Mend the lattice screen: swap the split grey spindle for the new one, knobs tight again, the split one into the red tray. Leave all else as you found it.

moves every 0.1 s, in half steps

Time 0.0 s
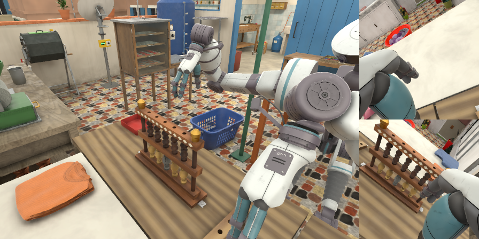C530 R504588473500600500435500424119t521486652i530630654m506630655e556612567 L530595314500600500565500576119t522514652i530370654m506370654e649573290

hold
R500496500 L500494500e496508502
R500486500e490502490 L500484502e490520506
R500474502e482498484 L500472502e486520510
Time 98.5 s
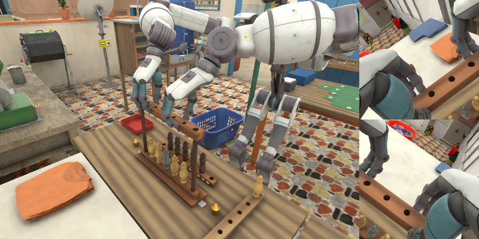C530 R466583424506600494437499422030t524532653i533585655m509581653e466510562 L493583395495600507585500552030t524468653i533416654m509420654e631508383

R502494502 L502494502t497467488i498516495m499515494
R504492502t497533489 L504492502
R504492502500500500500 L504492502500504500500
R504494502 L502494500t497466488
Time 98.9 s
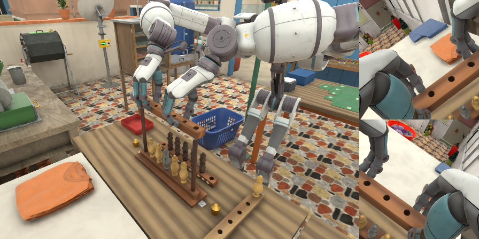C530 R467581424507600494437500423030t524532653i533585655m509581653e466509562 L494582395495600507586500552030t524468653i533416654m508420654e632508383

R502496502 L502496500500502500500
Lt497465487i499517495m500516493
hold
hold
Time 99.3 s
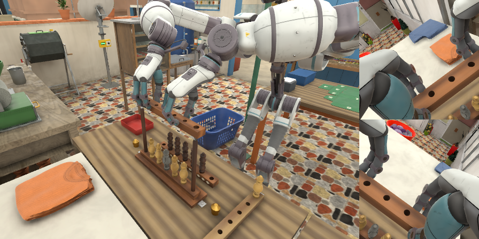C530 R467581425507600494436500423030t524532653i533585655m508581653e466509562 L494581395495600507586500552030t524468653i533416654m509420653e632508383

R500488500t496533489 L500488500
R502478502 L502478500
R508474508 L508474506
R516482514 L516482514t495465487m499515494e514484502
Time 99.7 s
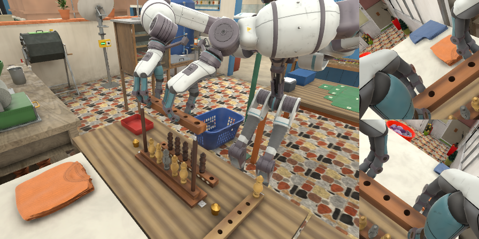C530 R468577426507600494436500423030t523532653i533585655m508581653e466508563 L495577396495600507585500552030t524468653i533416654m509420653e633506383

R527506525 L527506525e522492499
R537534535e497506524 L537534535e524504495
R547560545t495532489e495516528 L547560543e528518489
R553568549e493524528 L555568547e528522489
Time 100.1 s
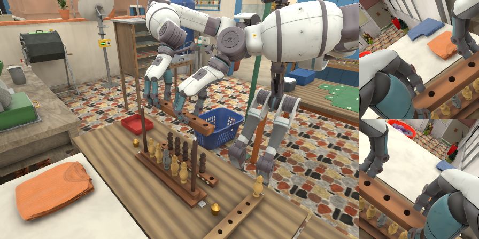C530 R477585433506600494436499423030t523532653i533585655m508581653e466509568 L504586404495600507585501552030t524468653i533416654m509420653e638506382

R559576553e491532526 L559576553e528530487
R559576555e491534524 L559576553e524532489
R559576555e491534522 L559576553e524534489
R559576555e492538518 L561578553e520536490
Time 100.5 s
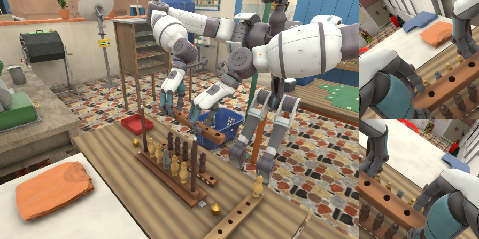C530 R489602444506600494436499423030t523532653i533585655m508581653e464516573 L516602415494600507585501552030t524468653i533416654m509420653e643513379

R559576553t494533488i499482495e492536518 L559576553
R557578551e492542512 L557580551t494466487i499516495
R549584547e492548506 L551586545
R541594539 L541594537
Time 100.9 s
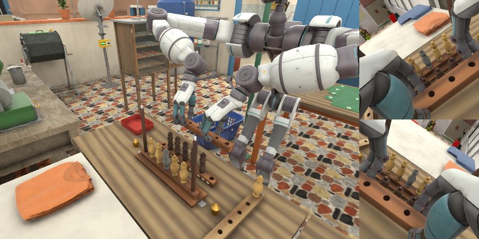C530 R501619455506600494436499423030t523532653i533585655m508581653e462525575 L528620425494600507585501552030t524468653i534416654m509420653e646523377

R527602525e492554486 L527602523e492568492
R514602512e494554480 L514604510e488566494
R506596504e496552480 L506598504e486564496
R500584502e496548482 L502584500e488558500
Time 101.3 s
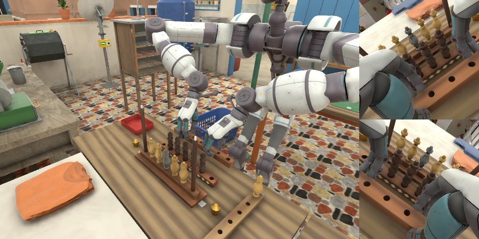C530 R504640457506600494436499423030t523532653i533585655m508581653e461538570 L531641428495600507585500552030t523468653i534416654m509420653e643538376

R498560500e498532488 L500558498498504500500t494464487e492538500
R500540500e500524494 L502540500e494526500
R498524500e500514498 L500526498e498516500
R500518500t493532488e500510498 L500520500
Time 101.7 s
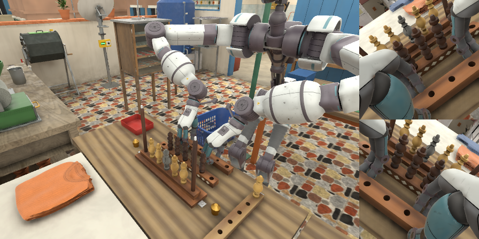C530 R504648457506600494436499423030t523532653i533585655m508581653e461543568 L531648428495600507585501552030t523468653i534416654m509420653e641545376

R498510500e500504502 L500510500
R498502500e500500504
Re500496504
hold
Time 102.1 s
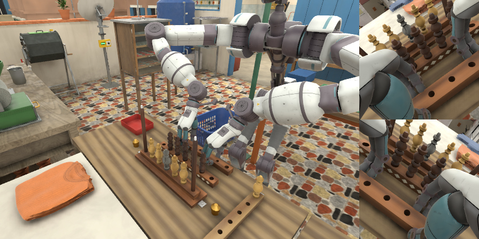C530 R504650457506600494436499423030t523532653i533585655m508581653e461544567 L531649428495600507585501552030t523468653i534416654m509420653e641546376

Rt495524493i499487497m500491497 Lt496473492i499512497m499512496
Rt497508498i500495499m500497499 Lt498491498i500504499m500504499
R500498500t500499500i500501500m499500500 Lt499500500i500499500m500499500
Rm500501500 L500500498t499500500
Ri500501500 Lt499500500i500499500m500499500
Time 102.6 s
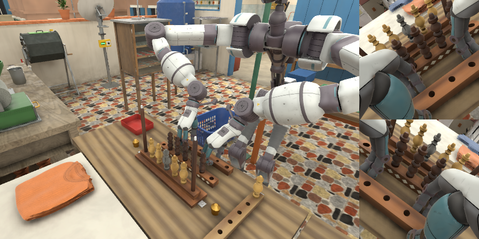C530 R504650457506600494436499423034t523530653i533586655m508582654e461544568 L531649428495600507586501551034t524470653i534414654m509418654e641545376

Rt499500500i500501500m500501500 Li500499500m500499500
R500496500t499498500i500502500m500503500 Lt500502499i500497500m500497500
R500488500t499494500i500506500m500508500 Lt499507499i500493500m500491500
R500476500i500505499 L500498500t498507499i500493500
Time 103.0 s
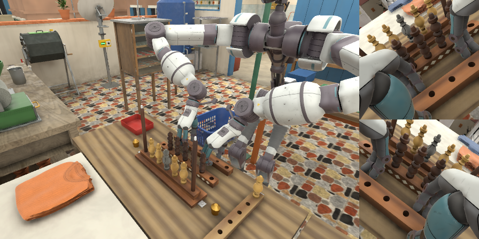C530 R504648457506600494437499422040t523527653i534589655m508586654e461543568 L531649428495600507586501551040t523473653i534411654m509414654e641545376

R500454500t499497500i500502500e500470512 L500488500t498503500
R500432500i500499500e502460516 L502474500t499500501i500500501
R496412494500502500500i500499500e502448520 L504448496500498500500m500499501
R492404486500504498500e504442514 L506426490t499498500i500501500m500501500
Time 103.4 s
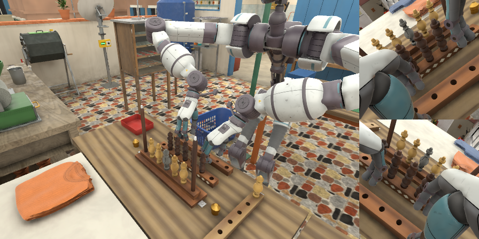C530 R503635457506600494436499423046t522524653i534591655m508591654e461536572 L531644427495600507586501551048t522477653i534407655m510408654e643541376

R485406468498504498500m501501501e504442502 L517416470498496498500i500501500m499500500
R475418449498504496500t499501500i500499500e504454486 L533424449498494498500t500495500i499503500m499502500
R464438429498506496500m501500500 L546442427498492498500t500499500i500501500m500500501
R458458415498508496500m500499500e503474450 L554462413498492496500t500497500i500502500m500502500e588470504
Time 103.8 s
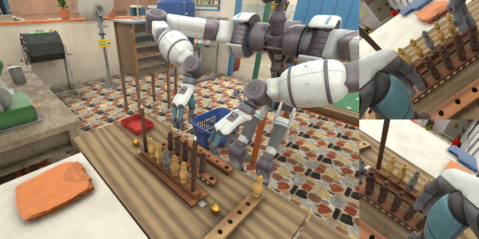C530 R498617447509599492434499425046t521525653i533590655m509591655e462526569 L537627417495600505584501555043t522473653i534409655m509410655e656530375

R454480407496508496500e503484438 L556478407498492496500t500502500i500501500m501500500e586480506
R450488405494508496500e505492436 L556478405496490498500i500501500e588482510
R450494409496510496500e503502436 L558478407496490498500i500499500m500499500e582486514
R452496409494510496500e506502434 L556478409496490496500i500499500e580492514
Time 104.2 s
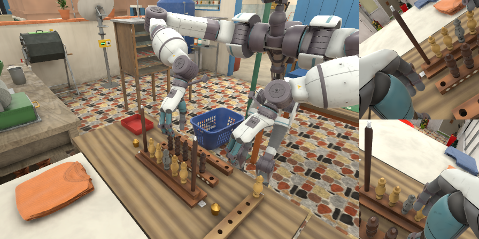C530 R488613427512599489429501429045t521525653i533590655m509591655e463523555 L549623397497600502580501560044t521475653i534410655m510410655e675526377

R456504417494508498500 L554482413498492496500e580520512
R462514427494508498500 L550488421498492496500
R473534449496506498500 L537508441498494498500
R485554474 L523528463496496498500
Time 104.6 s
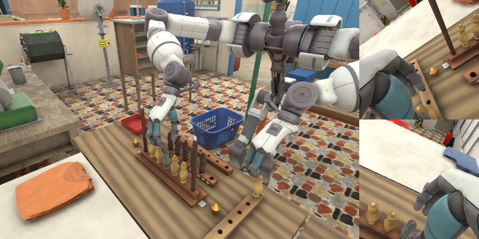C530 R480616411514598486426501433045t521525653i533590655m509591655e464526544 L560621380499600501576500565045t521475653i534409655m509409655e689529379

R490548490498502500500 L510534482
R498532498 L502526494498498500500
R500516502 L500514500
hold
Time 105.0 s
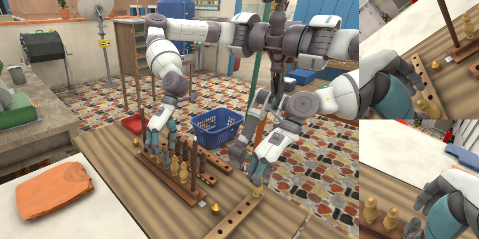C530 R479624410514598485425500434045t521525653i533590655m509591655e464531541 L561627378500600500575500566045t521475653i534409655m509409655e690532379

L500500500
hold
hold
hold
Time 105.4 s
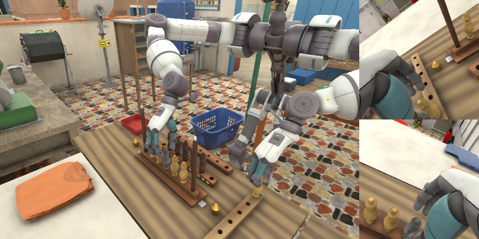C530 R479624410514598485425500434045t521525653i533590655m509591655e464531542 L561627377500600500575500566045t521475653i534409655m509409655e689533379

R500510500t500501500i500499500m500499500 L500510500t500497500i500503500m500503500
R502522500t501507499i500496499m500496499e500508494 L502524500t500493499i500504499m500503499
R502542500t500501500i500498500m500498500e500518490 L502542500t500499500i500502500m500501500e488512496
R502550498t500505499i500498499m500497499e500530488 L502552498t500497500i500502500m500502500
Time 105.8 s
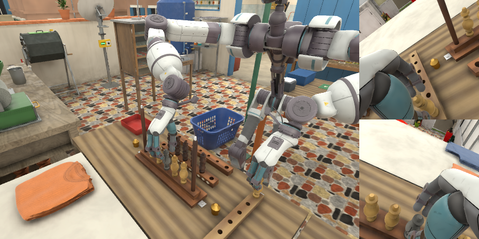C530 R479628410514598485425500434038t522529653i533587654m509588654e464533540 L561632378500600500575500566038t521471653i534412654m509412654e688534379

R500544498t501517496i499492498m499492497e500526492 L500544498t501485497i499508499m500508498
R502530500t500501500i500498500m500497500e500516496 L500532500t500499500i500502500m500502500
R502516502498500500500t500500501i500497501m500498501e500508498 L502514500500500500500t500500501i500503501m500503501
Rt499493502i501504501m500499502 Lt499506502i500498501m500502502
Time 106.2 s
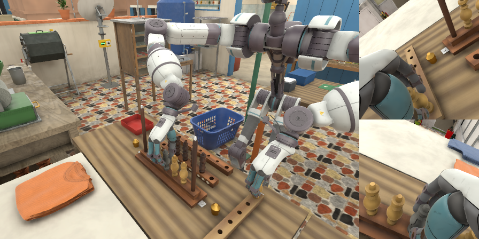C530 R479636410514598484425500434030t522534652i533584654m509584654e464537539 L561639377500600500575500566031t522467653i534416655m509415654e686537378

Rm500496501 L500500500t500503501i500499500m500504500
Rm500495500 Lt500495499i500504499
Rt501516497i499492499m500494498 Lt502477494i499514497m499509496
Rt500502500i500499500m500499500 Lt500498500i500501500m500501500
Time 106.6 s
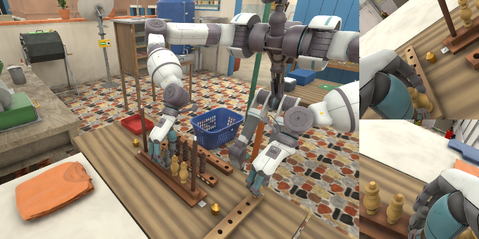C530 R479636410514598484425500434028t521534653i534585654m509578654e464537539 L561639377500600500575500566024t521464652i534419654m509420654e686537378

Rt500502500i500498500 Lt501495499i500503499m500503499
Rt501509498i499495499m500495498 Lt502480494i498511497m500510497
R500498500t503527491i498486496m499486494 Lt503473491i498514496m499513495
R500490500t505539484i498480494m499481491 L500490500t502477493i498512497m499511496
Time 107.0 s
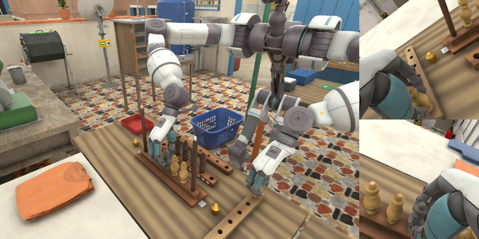C530 R479636410514598484425500434020t522539652i533583654m509575653e464537539 L561639377500600500575500566022t522463652i534419654m509422654e686537378

R500480500t504534486i498481495m499485494 L500478500
R500468500t503532488m499487495 L500464500t502479494
R500456500t502526491i497484496m500491497 L500452500t501481495i499511497m500509497
R500436500t501519494i498488497m500494498e502460510 L500428500t501483495i499510497m500508497e516468506
